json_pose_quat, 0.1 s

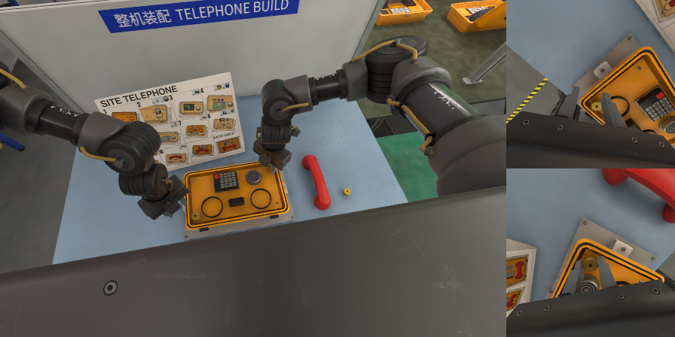R 436 -123 895, 0 0 -100, -76 -65 0, 26. L 331 181 932, 0 0 -100, 57 -82 0, 40. Base. Camera 112 -10 1559, 44 -8 -89, -17 -99 0
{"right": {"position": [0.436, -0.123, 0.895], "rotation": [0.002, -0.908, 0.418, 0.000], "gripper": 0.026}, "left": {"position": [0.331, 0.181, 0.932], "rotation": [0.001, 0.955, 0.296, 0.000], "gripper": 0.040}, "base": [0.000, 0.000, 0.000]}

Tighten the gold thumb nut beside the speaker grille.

{"right": {"rotation": [0.001, -0.752, 0.659, 0.002], "gripper": 0.021}}
